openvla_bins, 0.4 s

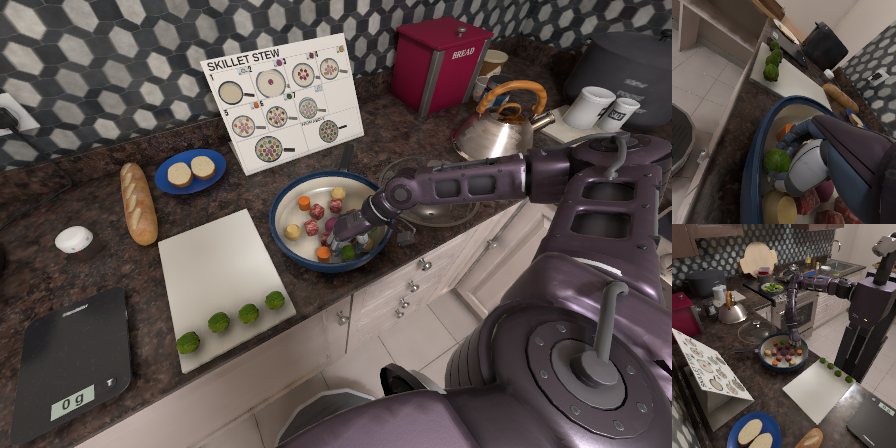R 27 61 604, 0 62 79, -100 6 -5, 26, tips 12 21 104, 20 60 105, 6 59 105, -8 35 47, -18 36 43. Base. Camera 542, 0 -62 -79

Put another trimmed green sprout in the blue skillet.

128 128 128 128 128 128 84 128 121 129 128 131 128 128 131 129 128 128 128 128 128 128 128 128 128
